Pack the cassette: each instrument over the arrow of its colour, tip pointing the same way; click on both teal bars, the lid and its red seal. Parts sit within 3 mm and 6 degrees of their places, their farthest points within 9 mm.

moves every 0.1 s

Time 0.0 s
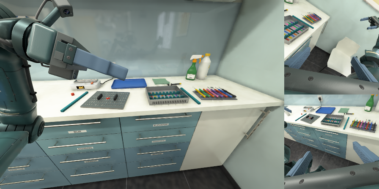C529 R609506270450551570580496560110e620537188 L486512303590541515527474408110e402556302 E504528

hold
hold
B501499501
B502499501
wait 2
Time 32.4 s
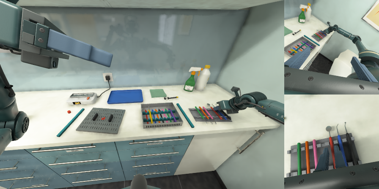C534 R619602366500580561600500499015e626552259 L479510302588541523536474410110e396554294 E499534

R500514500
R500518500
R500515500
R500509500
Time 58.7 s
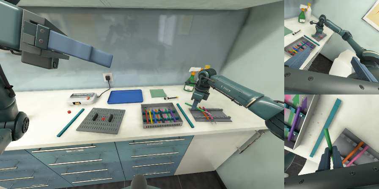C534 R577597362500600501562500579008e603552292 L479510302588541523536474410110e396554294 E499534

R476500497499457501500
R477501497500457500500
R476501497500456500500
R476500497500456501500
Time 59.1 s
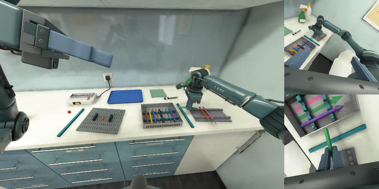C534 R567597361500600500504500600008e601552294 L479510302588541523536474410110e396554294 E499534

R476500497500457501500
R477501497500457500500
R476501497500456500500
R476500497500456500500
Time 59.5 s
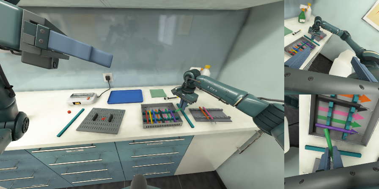C534 R557597360500600500445500583008e597551297 L479510302588541523536474410110e396554294 E499534

R476500497500456500500
R477500497500457501500
R477501497500457501500
R478505497500459500500
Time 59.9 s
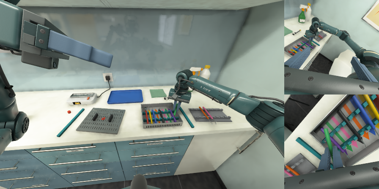C534 R548597359499600500407499535008e594551299 L479510302588541523536474410110e396554294 E499534

R479510497500463500500
R484515498500472500500
R491518499500483500500
R497516500500492500500
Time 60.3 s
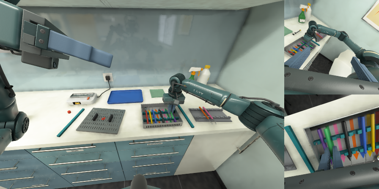C534 R541603358500600500400500495008e590553301 L479510302588541523536474410110e396554294 E499534

R499508500
hold
hold
hold
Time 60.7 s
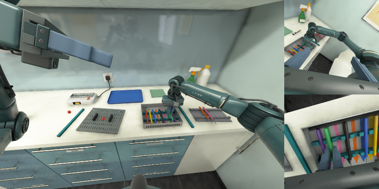C534 R541605358500600500400500493008e590554301 L479510302588541523536474410110e396554294 E499534

R500506502
R500513504
R500516503
R500513501
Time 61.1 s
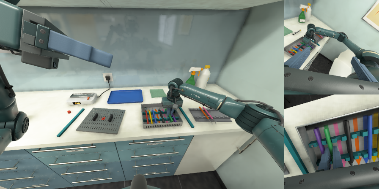C534 R541610359500600500400500493008e589555301 L479510302588541523536474410110e396554294 E499534

R500508500
hold
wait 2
R500501498
R500501496
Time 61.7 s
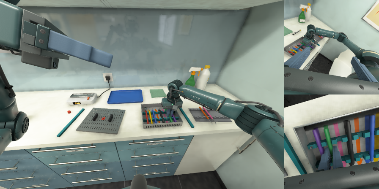C534 R541611359500600500400500493008e589556301 L479510302588541523536474410110e396554294 E499534

hold
hold
hold
R500501500500500500510
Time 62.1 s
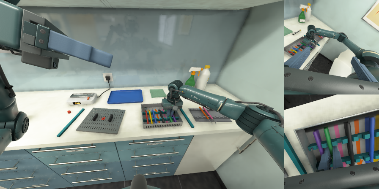C534 R541611358500600500400500493008e589556301 L479510302588541523536474410110e396554294 E499534

R500501500500500500507
hold
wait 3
R500498500
R500489500
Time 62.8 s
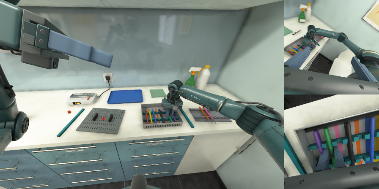C534 R541611358500600500400500493015e589556301 L479510302588541523536474410110e396554294 E499534

R501479500500502500500
R506473501500509500500
R511473501500518500500
R519479502500529500500
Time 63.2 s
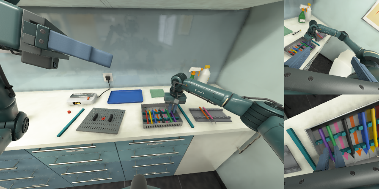C534 R544600358500600501401500510015e591552301 L479510302588541523536474410110e396554294 E499534

R524487502500538500500
R527495503500542500500
R527498503500543500500
R527500503499544499500
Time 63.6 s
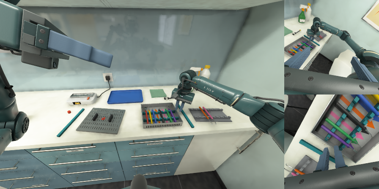C534 R555598359499600500424499565015e596551298 L479510302588541523536474410110e396554294 E499534

R527500503499544499500
R527500503500543500500
R527499503501543500500
R527499503500543500500
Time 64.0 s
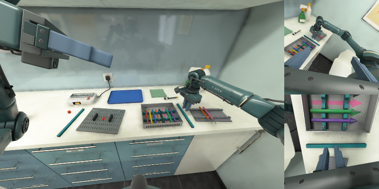C534 R566597360499600500476500597015e600551295 L479510302588541523536474410110e396554294 E499534

R527500503500543500500
R527500503500544500500
R527499503500544499500
R527499503500543499500
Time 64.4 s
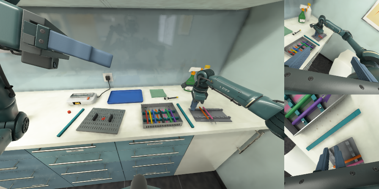C534 R577597362499600500537500593015e604551292 L479510302588541523536474410110e396554294 E499534

R527499503500543500500
R527500503501543500500
R527499503500543500500
R526499503500543500500
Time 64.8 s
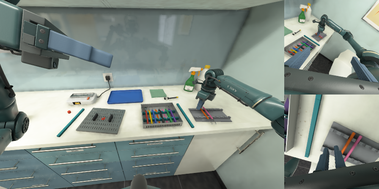C534 R588597363499600500584501554015e606551290 L479510302588541523536474410110e396554294 E499534

R526500503500543499500
R525506502500539499500
R522511502500534499500
R514516501501523500500
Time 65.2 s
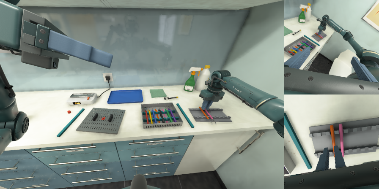C534 R598600364500600501600500504015e607552289 L479510302588541523536474410110e396554294 E499534

R506517501501511500500
R502511500500504500500
hold
hold
R500500500
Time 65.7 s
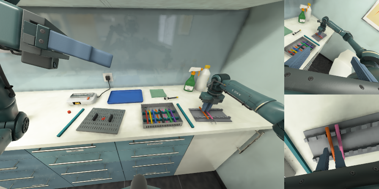C534 R599603364499600501600501497015e607553289 L479510302588541523536474410110e396554294 E499534

R500501500
R500507500
R500513500
R500516500
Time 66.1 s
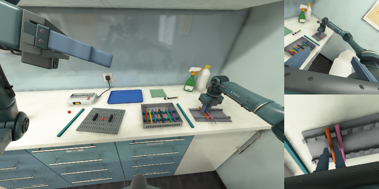C534 R599607364499600501600501498015e607554288 L479510302588541523536474410110e396554294 E499534

R500515500
R500510500
hold
hold
R500500500500500500485
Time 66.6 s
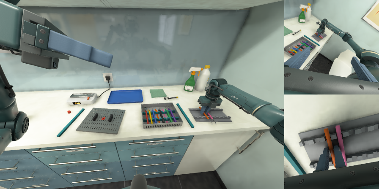C534 R599610364499600501600501498015e606556288 L479510302588541523536474410110e396554294 E499534

hold
hold
hold
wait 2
R500498500
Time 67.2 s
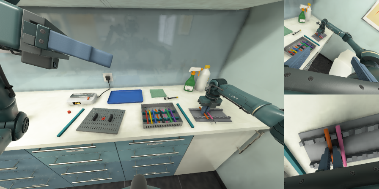C534 R599610364499600501600501498008e606556288 L479510302588541523536474410110e396554294 E499534

R500489500
R499478500500499500500
R494470500500492500500
R487470499500483500500
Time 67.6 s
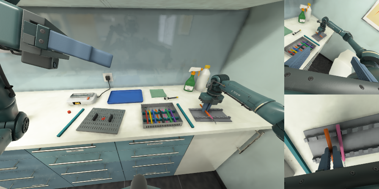C534 R598603364499600501600501502008e607553289 L479510302588541523536474410110e396554294 E499534

R477478498500472500500
R469487497500463500500
R464495496499458500500
R464499496499457500500
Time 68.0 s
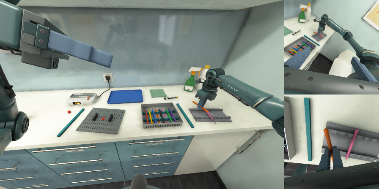C534 R587596363500600501588500548008e606551290 L479510302588541523536474410110e396554294 E499534

R464501497499456500500
R464500497500456501500
R464500496500456501500
R464500496500456501500
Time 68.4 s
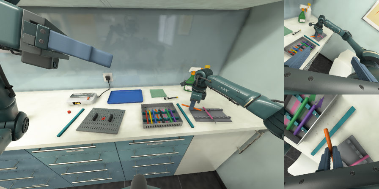C534 R572596361499600500542500591008e602551293 L479510302588541523536474410110e396554294 E499534

R464501497500457500500
R464500497500456500500
R465500496500456500500
R465500496500456501500
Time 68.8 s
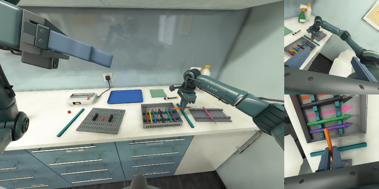C534 R557596360500600500481500598008e597551297 L479510302588541523536474410110e396554294 E499534

R464501497500456501500
R464501497500457500500
R464500497500456500500
R465500497500456500500
